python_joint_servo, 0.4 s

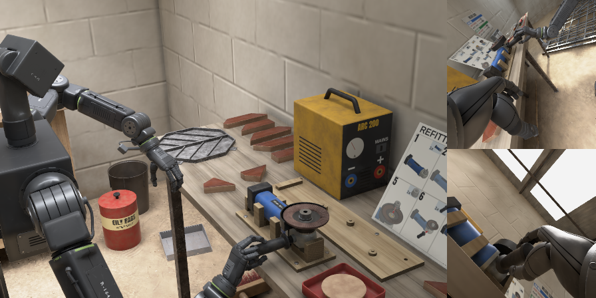R joints 6 39 -40 95 61 58 -43, 533 -220 44, 100 0 0, 0 15 99, 33, tips 12 16 105, 20 62 106, 6 62 106, -9 34 55, -19 33 49. L joints 110 68 -124 122 96 -36 -12, 437 192 64, 0 0 -100, -50 87 0, 62, tips 13 -2 104, 17 -76 105, 3 -77 105, -10 -77 102, -23 -76 91. Torso joints 699. Base. Camera -49 -1251 856, 39 82 -41, 89 -45 -5
right.servo_j([0.103, 0.680, -0.692, 1.652, 1.068, 1.007, -0.755])
right.gripper.move(0.033)
right.move_thumb(0.012, 0.016, 0.105)
right.move_index(0.020, 0.062, 0.106)
right.move_middle(0.006, 0.062, 0.106)
right.move_ring(-0.009, 0.034, 0.055)
right.move_little(-0.019, 0.033, 0.049)
left.servo_j([1.923, 1.183, -2.172, 2.135, 1.668, -0.630, -0.210])
left.gripper.move(0.062)
left.move_thumb(0.013, -0.002, 0.104)
left.move_index(0.017, -0.076, 0.105)
left.move_middle(0.003, -0.077, 0.105)
left.move_ring(-0.010, -0.077, 0.102)
left.move_little(-0.023, -0.076, 0.091)
torso.move(0.699)
base.move(0.000, 0.000, 0.000)

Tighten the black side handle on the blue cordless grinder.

right.servo_j([0.141, 0.996, -0.696, 1.834, 0.865, 0.496, -1.272])
right.move_thumb(0.012, 0.017, 0.105)
right.move_middle(0.005, 0.062, 0.105)
right.move_little(-0.018, 0.033, 0.049)
left.move_little(-0.023, -0.078, 0.090)
